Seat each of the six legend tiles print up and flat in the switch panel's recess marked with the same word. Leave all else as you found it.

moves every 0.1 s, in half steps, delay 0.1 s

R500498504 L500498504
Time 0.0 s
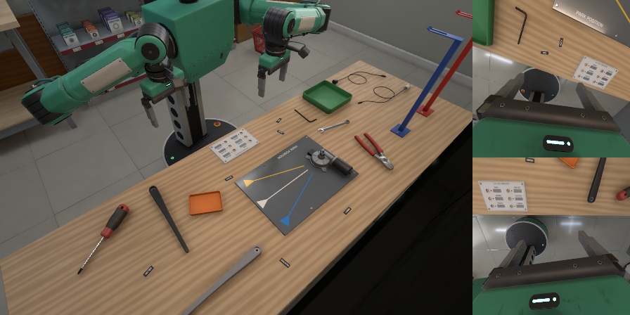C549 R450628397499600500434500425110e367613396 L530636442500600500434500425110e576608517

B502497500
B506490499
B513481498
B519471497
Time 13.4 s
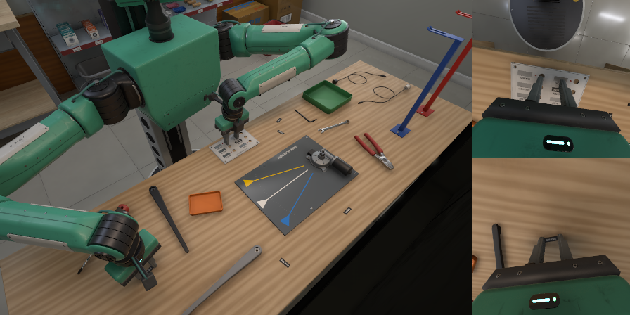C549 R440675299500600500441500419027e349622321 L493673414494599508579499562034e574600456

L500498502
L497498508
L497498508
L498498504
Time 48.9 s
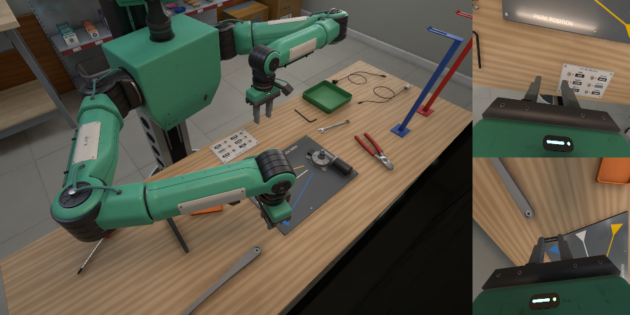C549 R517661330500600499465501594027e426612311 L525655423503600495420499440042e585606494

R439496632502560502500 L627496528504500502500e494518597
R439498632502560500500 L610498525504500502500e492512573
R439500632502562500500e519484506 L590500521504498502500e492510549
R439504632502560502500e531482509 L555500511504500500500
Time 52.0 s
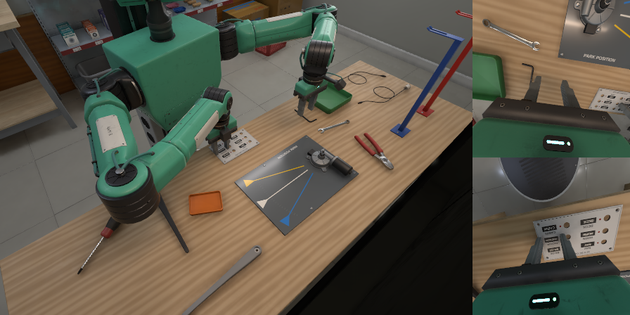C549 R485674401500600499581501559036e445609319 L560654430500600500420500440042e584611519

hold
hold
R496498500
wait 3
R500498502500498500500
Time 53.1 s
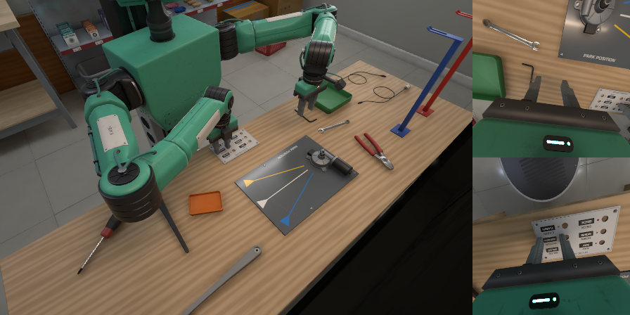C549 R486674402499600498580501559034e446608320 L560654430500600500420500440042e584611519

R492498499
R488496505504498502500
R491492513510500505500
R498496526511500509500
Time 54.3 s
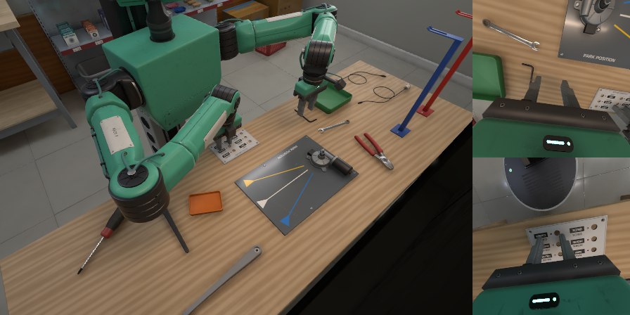C549 R487673408493600507580501560034e449612321 L560654430500600500420500440042e584611518

hold
hold
hold
R498486500
R496470500500500500526
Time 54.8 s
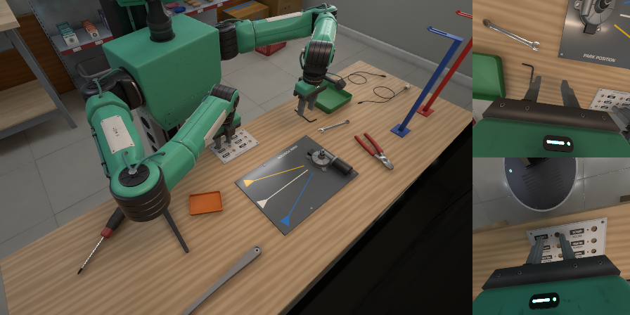C549 R487673408494600507580501560034e450611321 L560654430500600500420500440042e584611519

R492434499498500498500
R480404498496500496500
R442406499494500495500e463428495
R406428500494500495500e447436486
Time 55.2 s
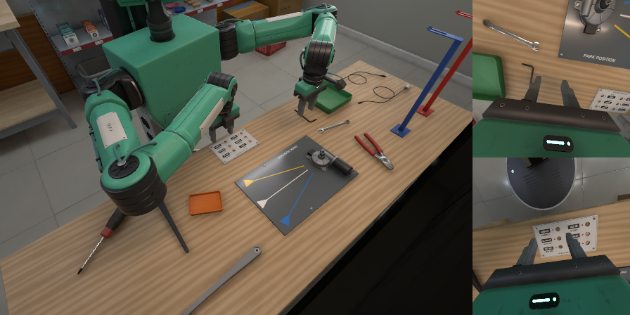C549 R485660408495600505580501560060e448603322 L560654430500600500420500440042e584611519

R395460497494500495500
R413484497496500496500
R452496498
hold
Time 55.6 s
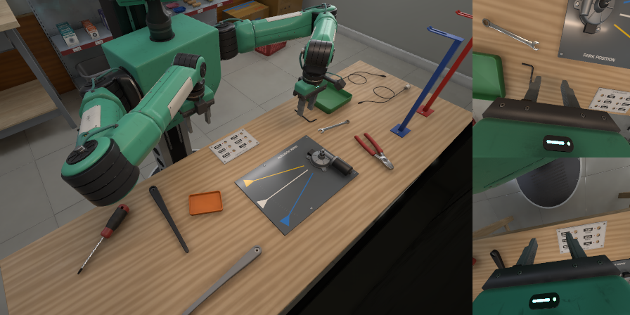C549 R466650408500600501580500560060e437592319 L560654430500600500420500440042e584611519

R496500500
hold
R496500502498500500500
hold
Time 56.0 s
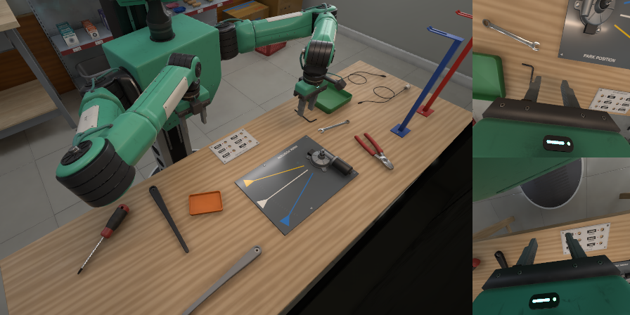C549 R464650408499600501580500560060e436592319 L560654430500600500420500440042e584611518

hold
hold
hold
hold
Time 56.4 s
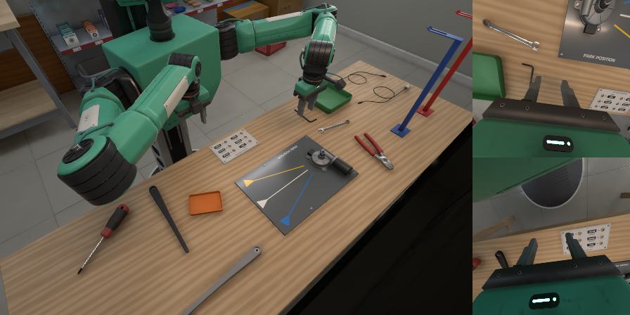C549 R464650408499600500580501560060e437591320 L560654430500600500420500440042e584611518

hold
hold
hold
hold
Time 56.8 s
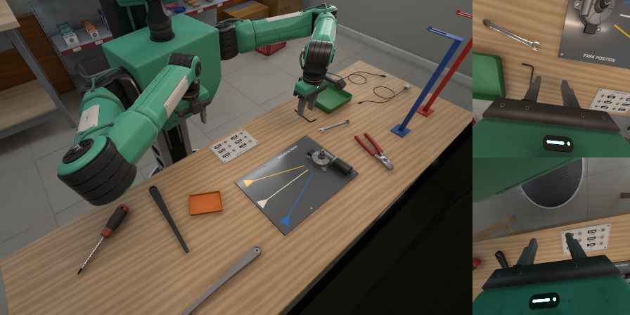C549 R464650408499600500580501560060e437591320 L560654430500600500420500440042e584611519

hold
hold
hold
hold
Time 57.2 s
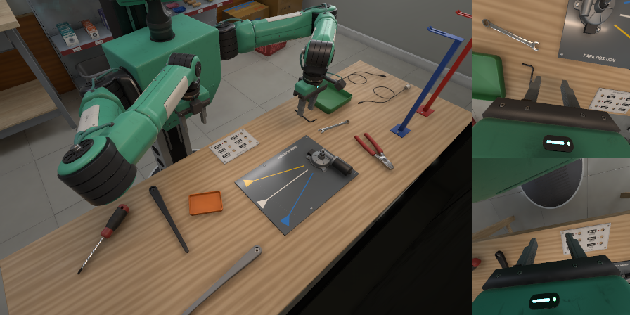C549 R464650408499600500580501560060e437591320 L560654430500600500420500440042e584611519

done
